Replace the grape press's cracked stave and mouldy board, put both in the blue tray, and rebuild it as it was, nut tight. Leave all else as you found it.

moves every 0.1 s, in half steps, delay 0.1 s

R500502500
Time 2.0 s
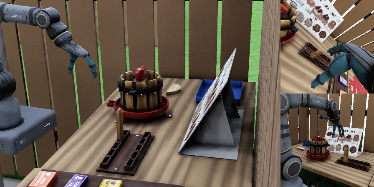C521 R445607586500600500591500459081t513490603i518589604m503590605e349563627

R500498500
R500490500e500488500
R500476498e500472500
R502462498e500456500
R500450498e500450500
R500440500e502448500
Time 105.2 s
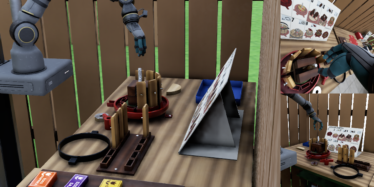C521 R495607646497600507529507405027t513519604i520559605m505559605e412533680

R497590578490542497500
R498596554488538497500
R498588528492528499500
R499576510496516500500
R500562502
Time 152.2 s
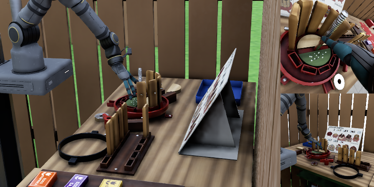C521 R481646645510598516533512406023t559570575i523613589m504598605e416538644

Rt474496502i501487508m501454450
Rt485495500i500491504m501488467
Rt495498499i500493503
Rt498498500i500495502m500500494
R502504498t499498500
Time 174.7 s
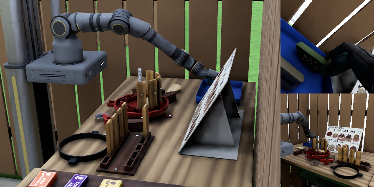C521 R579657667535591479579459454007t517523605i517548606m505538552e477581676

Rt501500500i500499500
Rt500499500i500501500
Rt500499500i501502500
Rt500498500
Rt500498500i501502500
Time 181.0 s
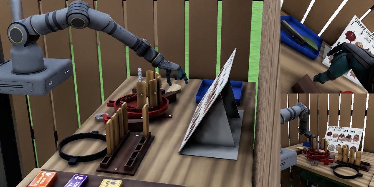C521 R535649674526596507588479457045t513500605i512578605m505536562e438569650

R500548610535484512500
R498548606537484511500
R495546601535486510500
R494540583531488508500
R494530563522492504500
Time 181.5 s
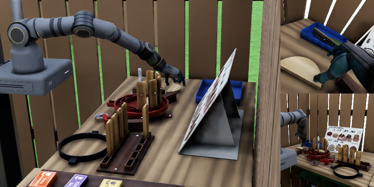C521 R534659697516593534593497464045t513500605i512578605m505536562e441580655

R497518536
hold
R500504502502500500500
R500502498
hold
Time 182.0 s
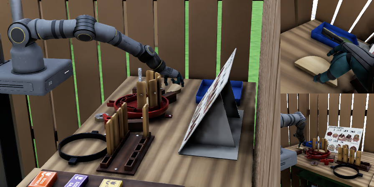C521 R534661702515591540594500466045t513500605i512578605m505536562e442582657

R500504498
R500524498500498500500
R502542500500496500500
R500538500
R500520500
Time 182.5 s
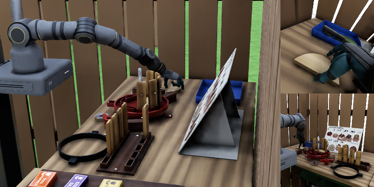C521 R534666702514591540594500467045t513500605i512578605m505536562e442586658

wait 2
R500502500
Rt499502500i500497500
Rt499505500i500495500
hold
Rt500504500i500495500
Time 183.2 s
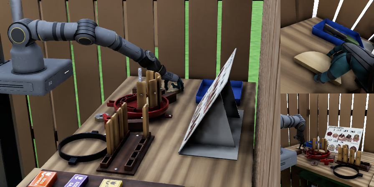C521 R534667702514591540594500467039t512504605i512574605m505536562e442586658

Rt500504500i500495500
Ri500495500
Rt500503500i500495500
Rt501500500i500499500
Rt501506500i501493500m500500499
Rt501513499i501487499m500500497
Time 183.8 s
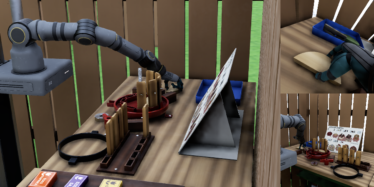C521 R534667702514591540594500467034t512506605i512570605m505536562e442586658

Rt501517499i502484498
Rm500500497
Rt501518498i502483497m500500497
Ri501483497
Rm500500497
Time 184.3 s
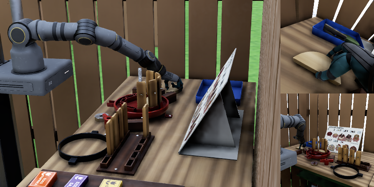C521 R534667702514591540594500467032t513508605i513568605m505536558e442586658

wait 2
Rm500500498
R498500498
R492486497502504498500
R480474497506510494500m500501498e494468470
R454472503507522489500
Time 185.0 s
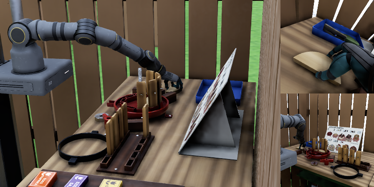C521 R533665702515590540594500466032t513508605i513568605m505537554e442584656

R431480511509530485500
R414486524509538483500
R408488535509542485500
R409490541507544487500e503502508
R411494542503544492500e506508522
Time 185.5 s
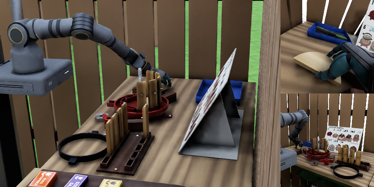C521 R518661706534585539582493443032t513508605i513568605m505538553e440579651

R415498540500544496500
R420500538500546500500
R426504533500546504500
R434506529500546506500
R441506522499546508500
